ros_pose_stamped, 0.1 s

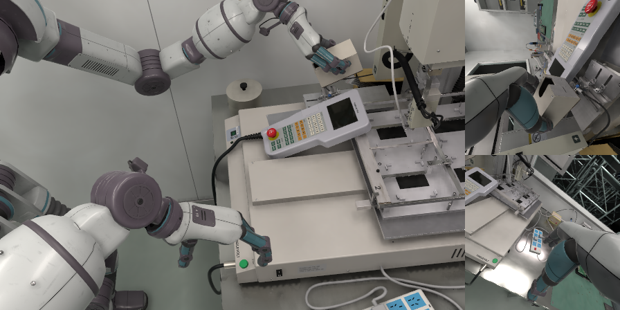R 539 -366 1092, 1 -1 -100, 100 0 1, 119, tips 21 -14 152, 30 130 154, 6 130 155. L 889 242 1050, 84 -5 -55, 3 100 -4, 66, tips 22 -14 153, 34 -100 155, 9 -100 154. Camera 603 -809 1835, -3 68 -73, 99 -6 -10
right_pose: {position: {x: 0.5385, y: -0.3655, z: 1.0917}, orientation: {x: 0.706, y: 0.708, z: -0.001, w: 0.006}}
right_gripper: {position: 0.1190}
right_thumb: {thumb_x: 0.0213, thumb_y: -0.0136, thumb_z: 0.1519}
right_index: {index_x: 0.0299, index_y: 0.1296, index_z: 0.1536}
right_middle: {middle_x: 0.0058, middle_y: 0.1302, middle_z: 0.1545}
left_pose: {position: {x: 0.8890, y: 0.2423, z: 1.0504}, orientation: {x: 0.003, y: 0.879, z: -0.026, w: 0.475}}
left_gripper: {position: 0.0658}
left_thumb: {thumb_x: 0.0216, thumb_y: -0.0140, thumb_z: 0.1534}
left_index: {index_x: 0.0338, index_y: -0.1001, index_z: 0.1545}
left_middle: {middle_x: 0.0090, middle_y: -0.1001, middle_z: 0.1545}

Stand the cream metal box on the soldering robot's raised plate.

right_pose: {position: {x: 0.5387, y: -0.3655, z: 1.0915}, orientation: {x: 0.706, y: 0.708, z: -0.001, w: 0.005}}
right_thumb: {thumb_x: 0.0212, thumb_y: -0.0135, thumb_z: 0.1519}
left_pose: {position: {x: 0.9268, y: 0.2352, z: 1.0468}, orientation: {x: 0.021, y: 0.873, z: -0.021, w: 0.486}}
left_gripper: {position: 0.0510}
left_thumb: {thumb_x: 0.0235, thumb_y: -0.0491, thumb_z: 0.1471}
left_index: {index_x: 0.0325, index_y: -0.0829, index_z: 0.1524}
left_middle: {middle_x: 0.0083, middle_y: -0.0830, middle_z: 0.1511}
